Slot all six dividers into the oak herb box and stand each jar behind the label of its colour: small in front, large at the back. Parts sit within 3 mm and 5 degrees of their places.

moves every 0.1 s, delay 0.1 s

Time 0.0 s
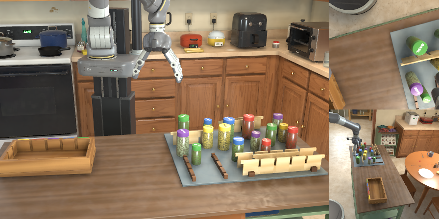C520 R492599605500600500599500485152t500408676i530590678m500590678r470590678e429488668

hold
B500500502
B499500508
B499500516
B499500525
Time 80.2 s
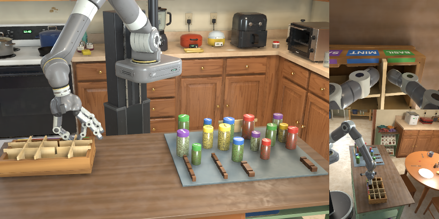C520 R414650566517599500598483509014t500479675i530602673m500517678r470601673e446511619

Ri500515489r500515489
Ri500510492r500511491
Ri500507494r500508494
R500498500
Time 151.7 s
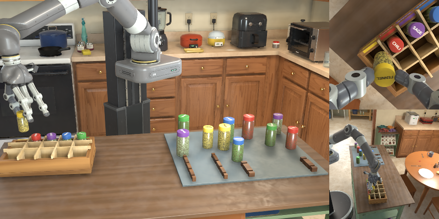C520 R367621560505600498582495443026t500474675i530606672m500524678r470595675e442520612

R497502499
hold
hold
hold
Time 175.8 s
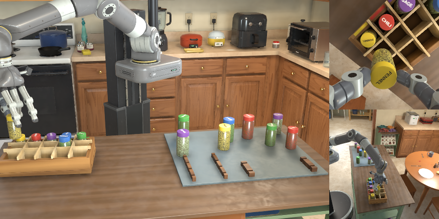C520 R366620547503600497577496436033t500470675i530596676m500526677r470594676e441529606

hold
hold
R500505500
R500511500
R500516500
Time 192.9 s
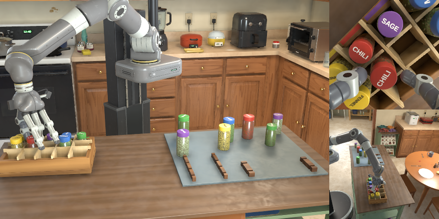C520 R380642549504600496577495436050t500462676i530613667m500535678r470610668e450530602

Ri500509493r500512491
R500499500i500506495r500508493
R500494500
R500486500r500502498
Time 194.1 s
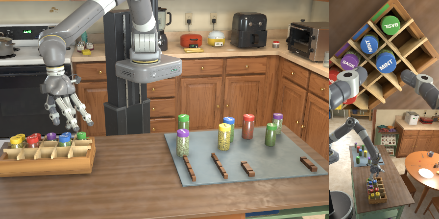C520 R411629554503600495577494436050t500462676i530625657m500535678r470625657e471512611

R566499510e539483519
R565500510
R564500510
R564500510
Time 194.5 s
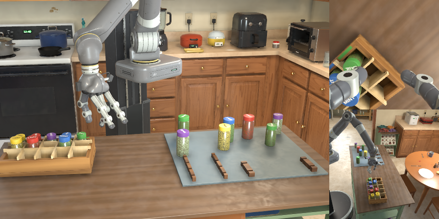C520 R440629559503600496577495436050t500462676i530625657m500535678r470625657e488503621

R565500510
R565500510e530493523
R564500510
R565500510
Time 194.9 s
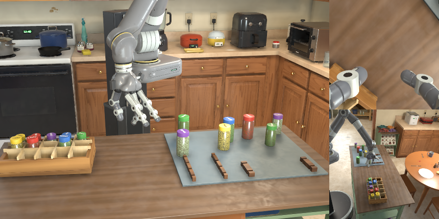C520 R469629563503600496577495436050t500462676i530625657m500535678r470625657e501498632

R564500510501500500500
R565500510
R565501510e525502521
R565501510e526504520
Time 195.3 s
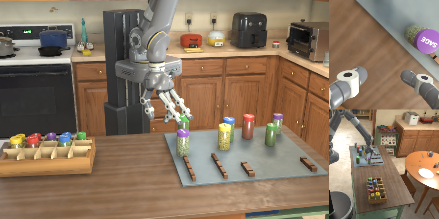C520 R498629568503600497577495436050t500462676i530625657m500535678r470625657e512496643

R565500510e524504519
R564500510e523505517
R564500510e523507516
R565500510e523509516
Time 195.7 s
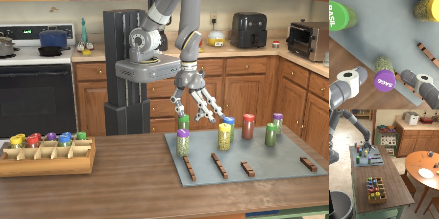C520 R527629573503600497577496436050t500462676i530625657m500535678r470625657e524499652

R564501511e523512515
R564500510e523513514
R564500510e523515512
R565501510e523517510
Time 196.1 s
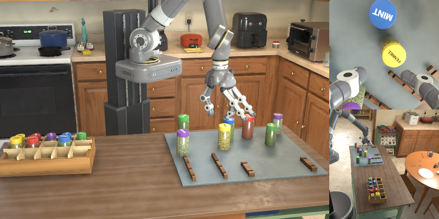C520 R556629578503600497577496436050t500462676i530625657m500535678r470625657e535504659

R565501510e523519509
R564501510e523521508
R562503510e523523505
R560504509e522524503
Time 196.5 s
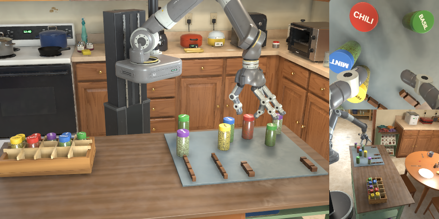C520 R585630582503600497577496436050t500462676i530625657m500535678r470625657e546513664

R551505507e518522501
R537506505e513518499
R523506503
R513506502
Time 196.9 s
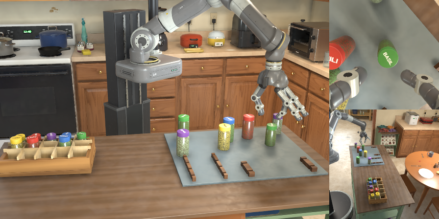C520 R605632586502600497577496436050t500462676i530625657m500535678r470625657e554523664

R506505500
hold
hold
R499499500
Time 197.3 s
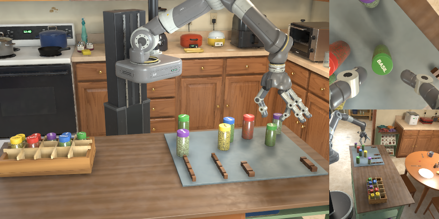C520 R607634586503600497577496436050t500462676i530625657m500535678r470625657e556525664

hold
R500503500
R500510500
R499517500
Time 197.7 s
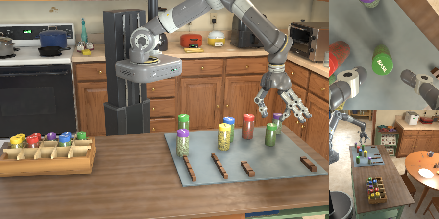C520 R607635586504600497577495436050t500462676i530625657m500535678r470625657e556525664

R499521499
R499519500
R500514500
R500508500
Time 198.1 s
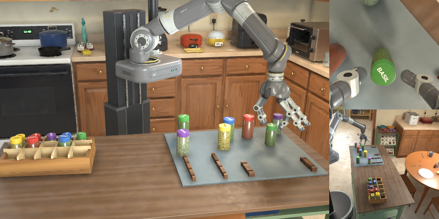C520 R607643586503600497577495436050t500462676i530625657m500535678r470625657e557529663

hold
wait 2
Rt500506500m500495500
hold
Rt500506500m500495500
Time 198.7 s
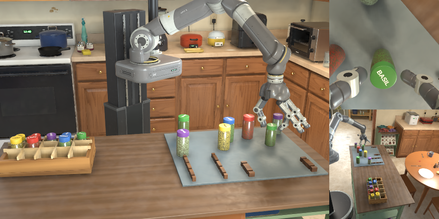C520 R607645586503600497577495436048t500463676i530625657m500535678r470625657e558530662

Rt500506500m500495500
Rt500506500m500495500
Rt500501500m500495500
Rt500504498m500494498r500499501
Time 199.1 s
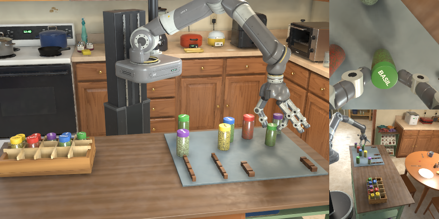C520 R607645586503600497577495436036t500470676i530625657m500529678r470625657e558530662

Rt500510497i500496503m500485495r500494505
Rt500516495i500493506m500478492r500493506
Rt500517495i500493506m500477492r500492506
R500495500i500492506m500476492r500492506
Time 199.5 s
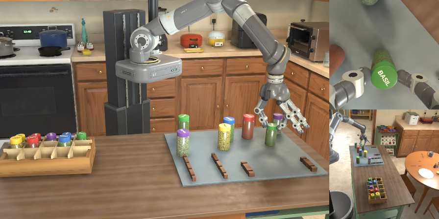C520 R607645586503600497577495436034t500471676i530621660m500528678r470620661e558530662

R500486500i500492506r500492506
R498474500i500492506r500492505
R496463500i500492505r500492505e492484506
R486458498i500492505r500492505e487478507
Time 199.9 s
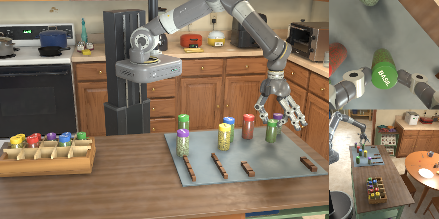C520 R607639586504600497577495436033t500471676i530612667m500528678r470611667e556527663

R471459495i500494504r500492505e481471505
R456465492i500493504r500492505e476469502
R445474490i500495503r500492504e474470500
R439482489i500498501e473472498
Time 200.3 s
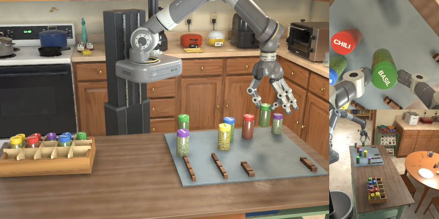C520 R595621584504600496577495436033t500471676i530604673m500527678r470601673e548514666

R438488490i500498500e473475496
R436492489i500499500r500498501e474479494
R435495488i500498501e475482493
R436496489i500495502e476484491
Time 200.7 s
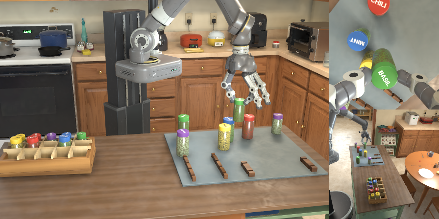C520 R568615579504600497577494436033t500471676i530599674m500527678r470596676e535502665

R437497490e476486491
R437497489e477488490
R436497489e477490489
R436497489e478492488
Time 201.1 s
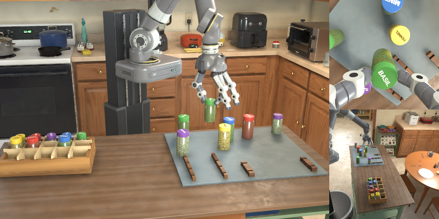C520 R539614574504600497577495436033t500471676i530595676m500527678r470595676e524495661

R436497489
R437497489
R437497489
R437497489
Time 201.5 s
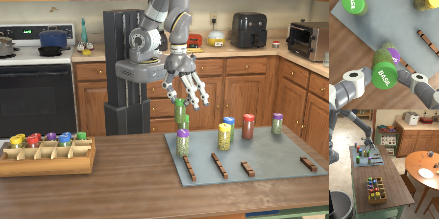C520 R511613569504600497577495436033t500471676i530594676m500527678r470595676e513492655

R437497489e485501482
R437497489e486503480
R437497489e484504478
R436497489e482505477
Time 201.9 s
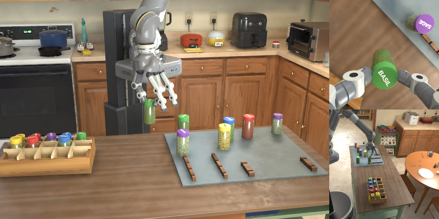C520 R483612564504600497577495436033t500471676i530594676m500527678r470595676e505492647

R437498490e481507475
R437498489e480509474
R437499489e478512472
R438502490
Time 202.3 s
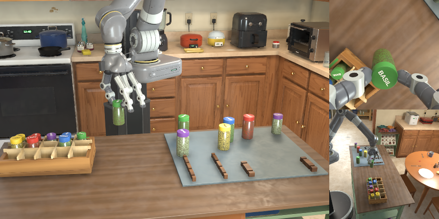C520 R454611558504600497577495436033t500471676i530594676m500527678r470595676e496495635

R442505490
R451507492
R465509494
R479509497
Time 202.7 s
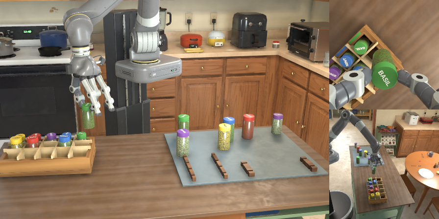C520 R429613554504600498577495436033t500471676i530594676m500527678r470595676e485502623

R490508499
R497505499
R500502500
hold
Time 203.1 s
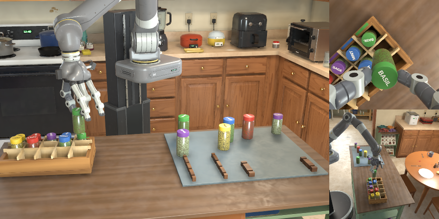C520 R422617553504600497577495436033t500471676i530594676m500527678r470595676e482504619

hold
hold
R500506500499500500500
R499513500
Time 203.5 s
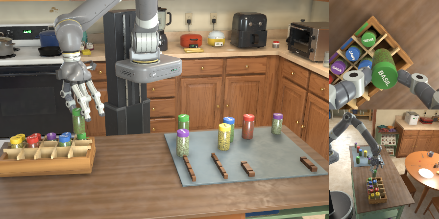C520 R422617553504600497577495436033t500471676i530594676m500527678r470595676e482504619

R499520500e500508491
R500524500499500499500e500510489
R500522501
R500519501
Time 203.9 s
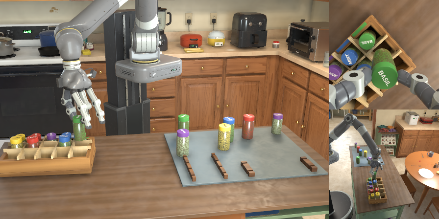C520 R422625553504600496577494436033t500471676i530594676m500527678r470595676e481508615

R500521501
R500524500
R500524500
R500521500
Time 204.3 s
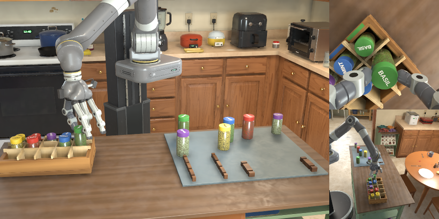C520 R422635553505600496577494436033t500471676i530594676m500527678r470595676e480512612

R500514501
R500508500
hold
hold
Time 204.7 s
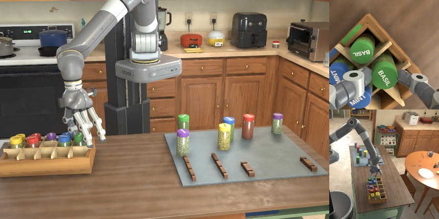C520 R422642553505600495577494436033t500471676i530594676m500527678r470595676e479515609

hold
Rt500512496m500482494
Rt500504499m500494499
Rt500499500m500501500
Rt500498500m500502500
Rt500497500m500503500
Rt500496500m500503500
Rt500492500i500515492m500506500r500514492
Rt500494500i500520489m500504500r500519489
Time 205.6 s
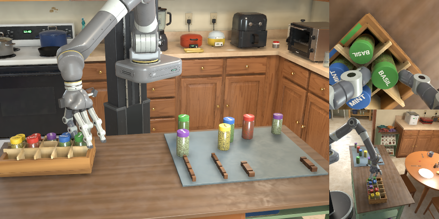C520 R422642553504600495577494436041t500467676i530595676m500532678r470595676e479515609

Ri500522487r500523485
Ri500517488r500517488
Ri500511491r500511492
Rr500506495
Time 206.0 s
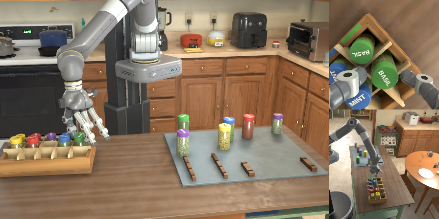C520 R422642553504600495577494436050t500462676i530620661m500535678r470620661e479515609

R500498501i500505496
R500490501r500501499
R502482501
R512478503r500503497
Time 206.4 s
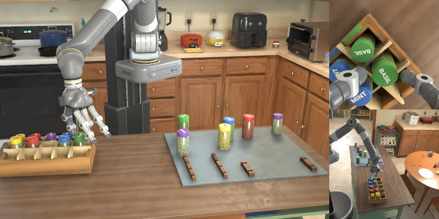C520 R422639553504600495577493436050t500462676i530624658m500535678r470621660e479514610

R525479507r500504496e520485516
R541482512
R555487516
R562491519
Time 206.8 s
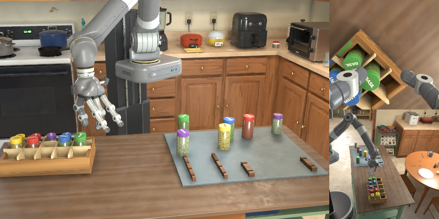C520 R436631557504600495577493436050t500462676i530625657m500535678r470621660e487506618

R564495520e533484532
R565498519e532487531
R565499519r500505496
R565500520502500500500
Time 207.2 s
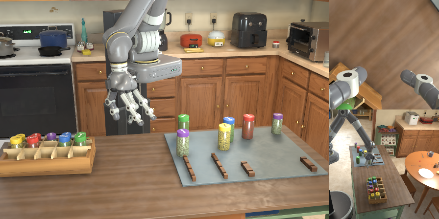C520 R465629566504600494577493436050t500462676i530625657m500535678r470622660e501498633

R564500520r500503497
R564500519
R565500519e522497528
R564501519e523500527
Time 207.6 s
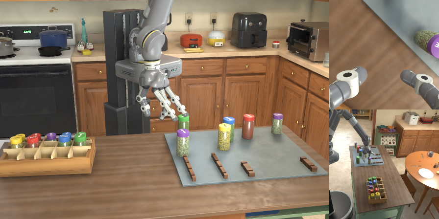C520 R494629575504600496577494436050t500462676i530625657m500535678r470625657e510494647

R565501519e521500526
R564500519
R564500519501499500500
R565500520
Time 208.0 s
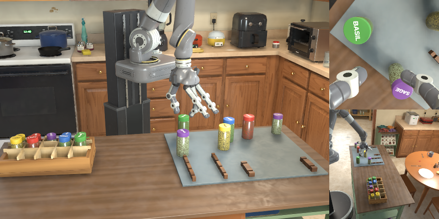C520 R522629584503600496577495436050t500462676i530625657m500535678r470625656e520494659

R564500520e522508522
R564500519e523511522
R565501519e523512520
R564501519e522513518
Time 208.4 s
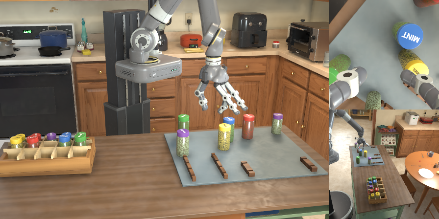C520 R551629593503600497577496436050t500462676i530625657m500535678r470625656e530498669

R564500519e522515517
R564500519
R565500520
R564501520
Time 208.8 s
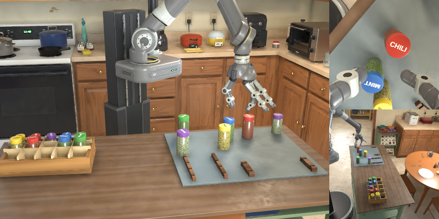C520 R580629602503600497577496436050t500462676i530625657m500535678r470625656e540505677

R563502519e524524511
R562504518e524527509
R558505517e522527505
R545506513
